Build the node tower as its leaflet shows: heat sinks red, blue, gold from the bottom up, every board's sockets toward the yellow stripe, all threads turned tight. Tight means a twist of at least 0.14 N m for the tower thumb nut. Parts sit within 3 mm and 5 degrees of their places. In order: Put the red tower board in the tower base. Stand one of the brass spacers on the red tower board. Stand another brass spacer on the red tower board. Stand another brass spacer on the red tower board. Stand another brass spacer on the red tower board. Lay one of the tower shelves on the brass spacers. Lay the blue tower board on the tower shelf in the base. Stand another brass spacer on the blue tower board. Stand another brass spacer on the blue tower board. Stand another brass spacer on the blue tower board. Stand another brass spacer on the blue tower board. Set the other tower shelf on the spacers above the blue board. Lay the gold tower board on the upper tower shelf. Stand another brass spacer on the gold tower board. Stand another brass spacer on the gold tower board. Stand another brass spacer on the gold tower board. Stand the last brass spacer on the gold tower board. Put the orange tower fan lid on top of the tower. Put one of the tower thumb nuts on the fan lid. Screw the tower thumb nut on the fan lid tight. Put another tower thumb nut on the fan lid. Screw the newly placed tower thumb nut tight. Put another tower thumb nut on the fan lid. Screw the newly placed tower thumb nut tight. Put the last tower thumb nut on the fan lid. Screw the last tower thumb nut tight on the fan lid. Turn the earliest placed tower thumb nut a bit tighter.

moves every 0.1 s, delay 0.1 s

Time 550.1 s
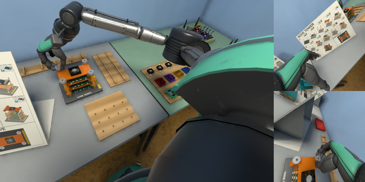C551 R431590346499600500400499508014t515533623i524562625m506561624r490540558l479541553e539551339 L376566221501600500530500404096t515512623i521394624m504394625r487393622l472396602e428510128 E454546

R499499499501543501500
R499498500501531501500
R499498500500514500500t503507498r499501499l500501499
Rt503509498i499494499
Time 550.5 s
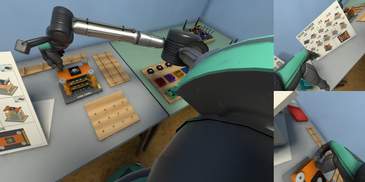C551 R431590346498600501416498555014t514532623i524562625m506561624r491541557l478541551e537552338 L376566221500600500530500404096t515512623i521394624m504394625r487393622l472396602e428510128 E454546

hold
Ri499495499r500501500
R500498500500490500500t501504499i500498499m500499500
R500497500500475500500t500500499i500500499m500501500r500499500
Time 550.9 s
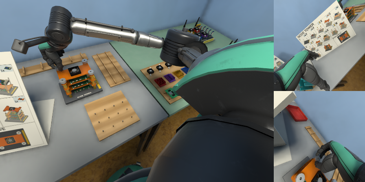C551 R431590346499600501417499556014t514532624i524561625m506561624r490542556l478542551e537552338 L376566221500600500530500404096t515512623i521394624m504394625r487393622l472396602e428510128 E454546

R500496500500462500500t500499500i500501500r500499500
R501496501500455500500t500498500i500502500m500502500
R501497502499451500500i500503500m500502500
R500498501499449500500t500498500i500503500m500503500
